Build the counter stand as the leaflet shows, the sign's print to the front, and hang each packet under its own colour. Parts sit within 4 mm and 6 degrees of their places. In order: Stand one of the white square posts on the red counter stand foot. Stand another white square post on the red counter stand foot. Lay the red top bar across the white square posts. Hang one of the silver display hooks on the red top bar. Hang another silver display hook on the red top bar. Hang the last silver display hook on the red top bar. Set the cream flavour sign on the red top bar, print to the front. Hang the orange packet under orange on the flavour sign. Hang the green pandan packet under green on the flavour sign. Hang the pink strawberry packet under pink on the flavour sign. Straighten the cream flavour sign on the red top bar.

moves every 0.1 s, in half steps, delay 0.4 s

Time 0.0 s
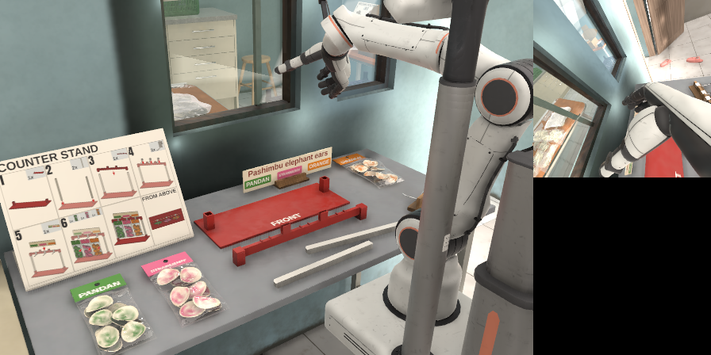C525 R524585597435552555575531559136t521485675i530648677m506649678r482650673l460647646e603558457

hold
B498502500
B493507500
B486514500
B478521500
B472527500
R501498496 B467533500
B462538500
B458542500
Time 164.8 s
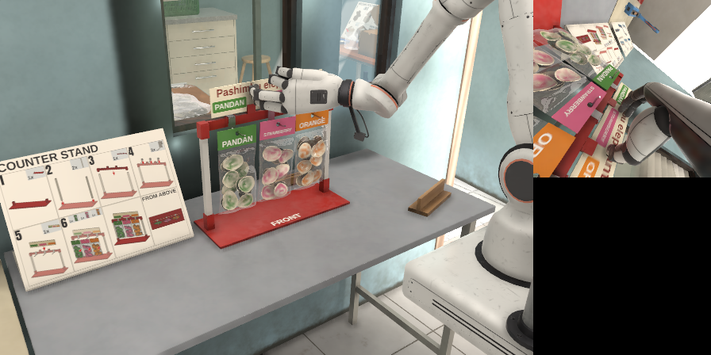C525 R503589569445501583417500445080t522516677i534618678m509617678r486557594l469555585e600507472

hold
hold
hold
R501498504
R504498499503502501500
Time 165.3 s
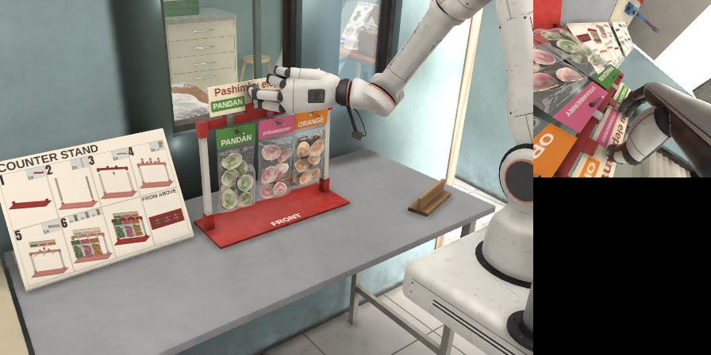C525 R502589570444501583417500444080t522516677i534617678m509617678r486557594l469555585e599508474

R505498496
R505498494
R506498492
R509498489
R514498483
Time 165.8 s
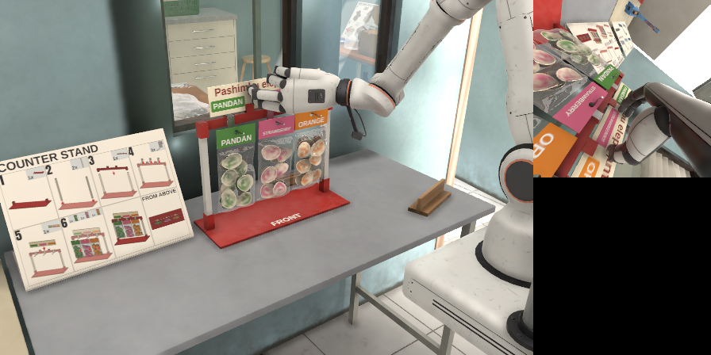C525 R502589570444501583417500444080t522516677i534617678m509617678r486557594l469555585e599508473

R517498476
R528500462
R536502449
R544500435
R547502430
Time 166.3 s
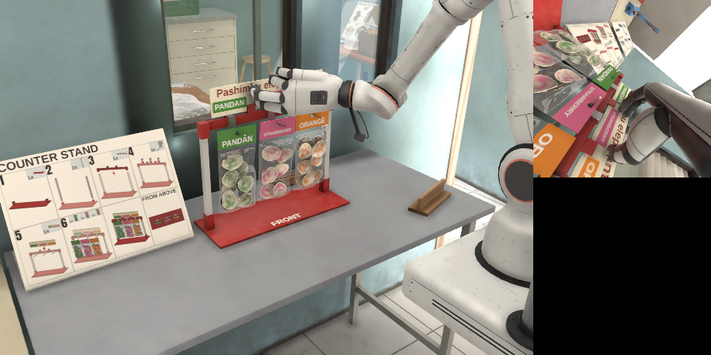C525 R504589568445500583417500445080t522516677i534617678m509617678r486557594l469555585e600507472

R541502443
R529502459
R515500481
R505500494
hold
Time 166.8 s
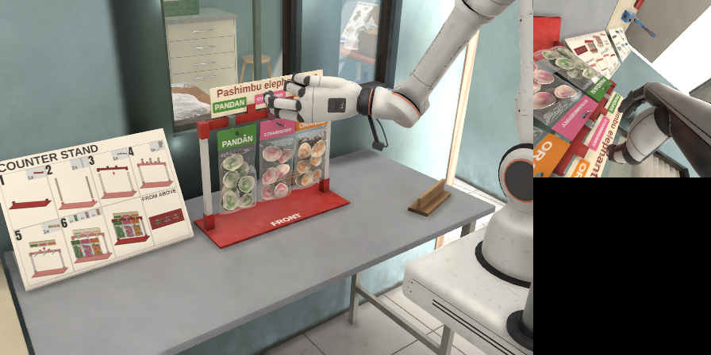C525 R513589553445500583417500445080t522516677i534617678m509617678r486557594l469555585e606503461

hold
hold
hold
hold
hold
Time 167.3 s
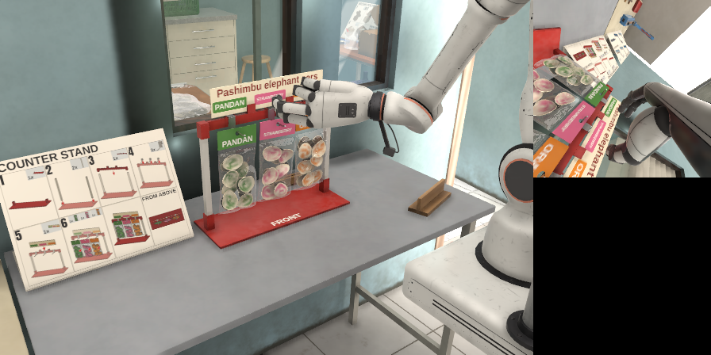C525 R517590548445500583417500445080t522516677i534617678m509617678r486557594l469555585e609502457

hold
hold
hold
hold
hold
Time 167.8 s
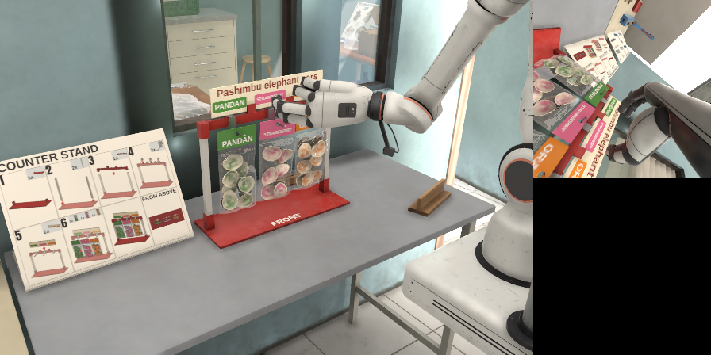C525 R517590548445500583417500445080t522516677i534617678m509617678r486557594l469555585e609502457

hold
hold
hold
hold
hold
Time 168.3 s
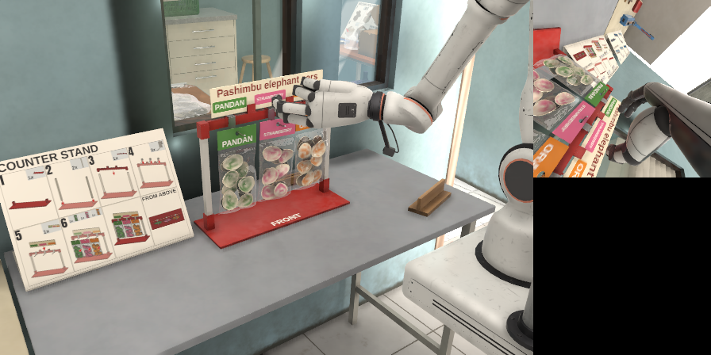C525 R517590548445500583417500445080t522516677i534617678m509617678r486557594l469555585e609502457

hold
hold
hold
hold
hold
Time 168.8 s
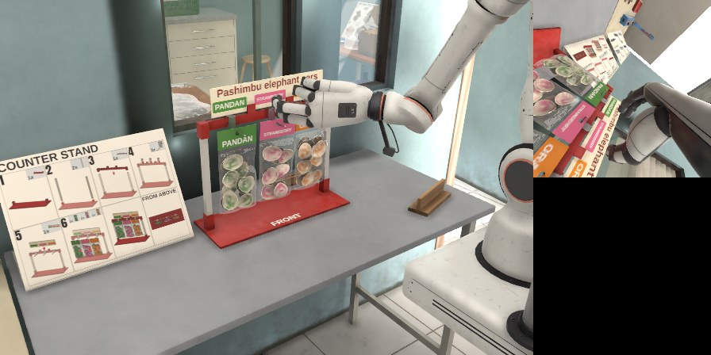C525 R517590548445500583417500445080t522516677i534617678m509617678r486557594l469555585e609502457

done
